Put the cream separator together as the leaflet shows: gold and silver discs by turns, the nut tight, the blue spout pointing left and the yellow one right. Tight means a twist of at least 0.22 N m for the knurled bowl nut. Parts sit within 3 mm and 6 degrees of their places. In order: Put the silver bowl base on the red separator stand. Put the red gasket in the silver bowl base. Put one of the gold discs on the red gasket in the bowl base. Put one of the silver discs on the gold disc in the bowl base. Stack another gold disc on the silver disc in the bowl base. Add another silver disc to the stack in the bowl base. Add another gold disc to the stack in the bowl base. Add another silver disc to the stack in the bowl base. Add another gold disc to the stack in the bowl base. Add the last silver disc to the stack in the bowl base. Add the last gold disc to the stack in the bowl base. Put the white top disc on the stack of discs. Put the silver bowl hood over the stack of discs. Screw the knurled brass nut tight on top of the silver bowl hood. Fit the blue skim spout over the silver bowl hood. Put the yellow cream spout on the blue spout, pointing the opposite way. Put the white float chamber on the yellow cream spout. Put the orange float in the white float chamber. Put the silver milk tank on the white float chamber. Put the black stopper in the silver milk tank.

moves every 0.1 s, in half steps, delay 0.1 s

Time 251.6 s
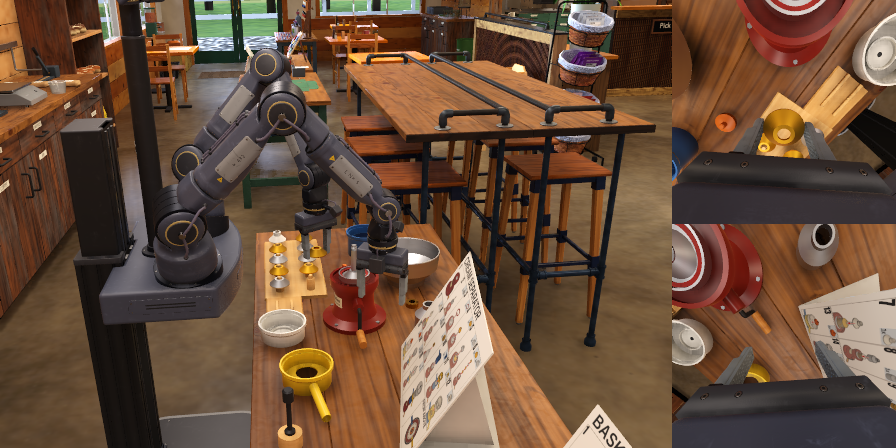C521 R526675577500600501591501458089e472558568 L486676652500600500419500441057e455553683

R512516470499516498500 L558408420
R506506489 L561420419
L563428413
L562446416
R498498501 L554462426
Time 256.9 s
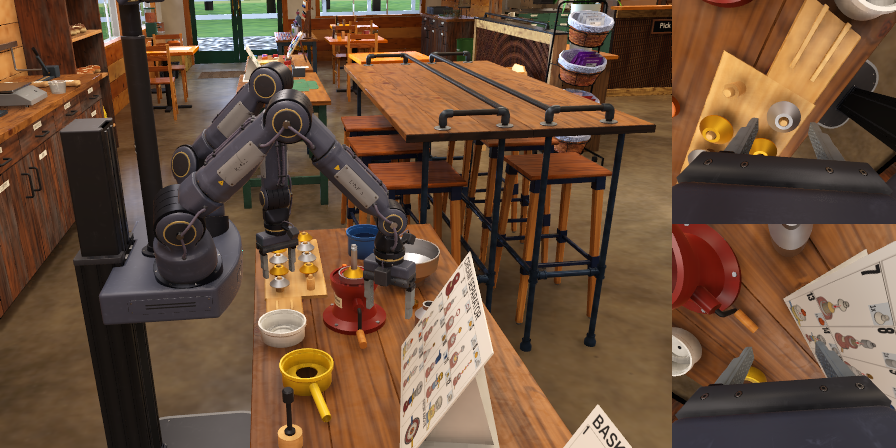C521 R529678571500600500586500449089e475562566 L457696658500600500415500447072e459559653

L498540501
L498526501500502500480
L498510501
hold
L498500501
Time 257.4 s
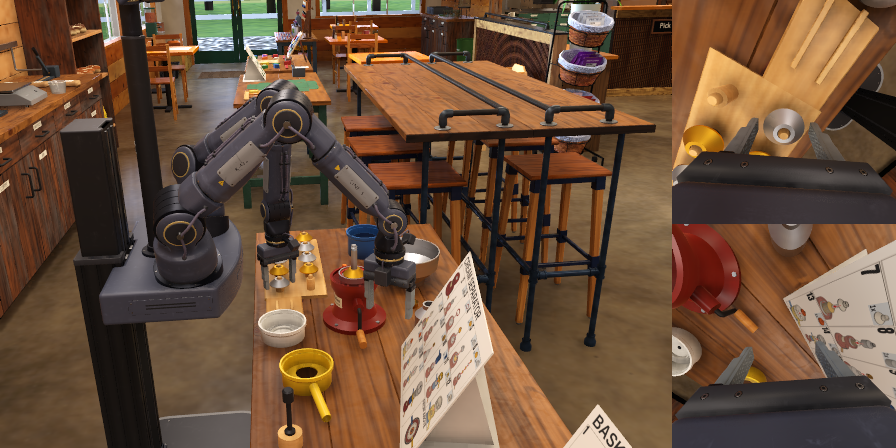C521 R529678571500600500586500449089e475562566 L457704658500600500415500448072e463569643

hold
hold
hold
hold
L498496501500498500494
L498486501
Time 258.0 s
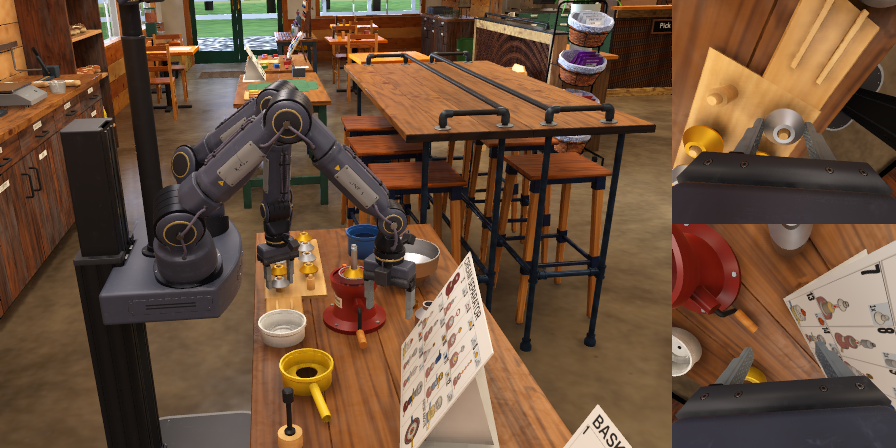C521 R529678571500600500586500449089e475562566 L457704658500600500415500448057e463569643

L498472501
L500452500
L503434496
L519418484
L543408469
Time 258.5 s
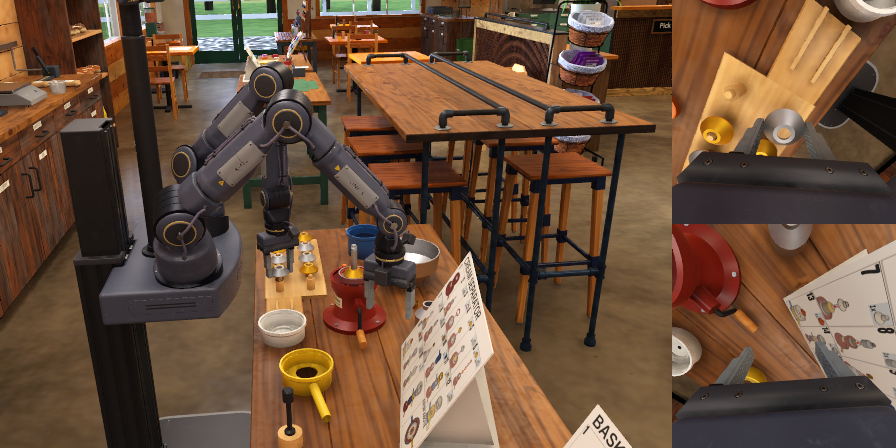C521 R529678571500600500586500449089e475562566 L457693657500600500415500447057e458558654

R498498501 L564408457
L575410448
L582414440
L587418435
L588426433
